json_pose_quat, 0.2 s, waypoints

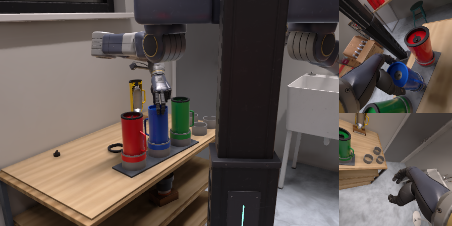R 476 -184 361, 0 0 -100, 96 28 0, 43, tips 15 17 124, 24 76 125, 6 76 125, -10 40 66, -22 39 59. L 414 267 230, 0 1 -100, 95 31 1, 84, tips 15 2 124, 24 -97 126, 6 -97 126, -10 -43 56, -22 -42 51. Base. Camera -827 140 615, 95 6 -31, 6 -100 -1
{"right": {"position": [0.476, -0.184, 0.361], "rotation": [0.001, 0.601, 0.799, -0.001], "gripper": 0.043, "thumb": [0.015, 0.017, 0.124], "index": [0.024, 0.076, 0.125], "middle": [0.006, 0.076, 0.125], "ring": [-0.010, 0.040, 0.066], "little": [-0.022, 0.039, 0.059]}, "left": {"position": [0.414, 0.267, 0.230], "rotation": [0.001, -0.585, -0.811, -0.004], "gripper": 0.084, "thumb": [0.015, 0.002, 0.124], "index": [0.024, -0.097, 0.126], "middle": [0.006, -0.097, 0.126], "ring": [-0.010, -0.043, 0.056], "little": [-0.022, -0.042, 0.051]}, "base": [0.000, 0.000, 0.000]}

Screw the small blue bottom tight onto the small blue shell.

{"right": {"gripper": 0.044, "thumb": [0.015, 0.018, 0.124], "middle": [0.006, 0.075, 0.125], "ring": [-0.010, 0.040, 0.065], "little": [-0.021, 0.039, 0.060]}, "left": {"rotation": [0.001, -0.585, -0.811, -0.005], "gripper": 0.088, "thumb": [0.015, 0.004, 0.124], "index": [0.024, -0.101, 0.126], "middle": [0.006, -0.101, 0.125], "ring": [-0.010, -0.044, 0.055]}}
